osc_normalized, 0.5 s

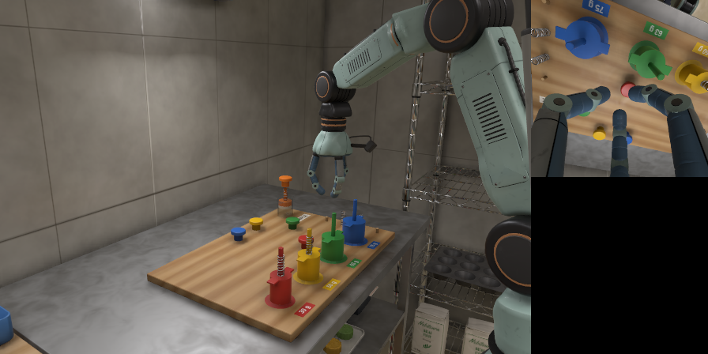R 422 -143 175, -1 1 -100, 10 99 1, 26, tips 0 -21 146, 18 10 146, -18 11 147. Base. Camera -92 721 477, 62 -74 -26, -76 -64 0

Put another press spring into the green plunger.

[0.209, -0.672, -0.208, 0.000, 0.000, 0.000, 0.62, 0.000, 0.000, 0.000, 0.000, 0.000, 0.000, 0.000, 0.000, 0.000, 0.000, 0.000, 0.000]
